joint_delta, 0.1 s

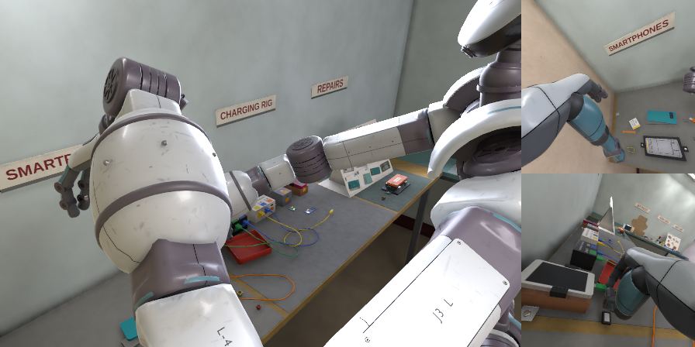R joints 77 -1 -100 39 61 -114 167, 732 -80 39, 3 -29 -96, -50 -83 24, 0, tips 24 49 133, 28 67 136, 9 55 81. L joints 68 70 -36 117 63 -91 45, 620 414 489, 0 0 -100, -99 -17 0, 119, tips 22 14 152, 30 -130 154, 6 -130 154. Torso joints 557. Base. Camera 137 771 825, 41 -80 -44, -89 -46 0

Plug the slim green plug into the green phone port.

R500496499488498504493500t501505498i501493497m500500501 L500498499498499500499500 B500500500
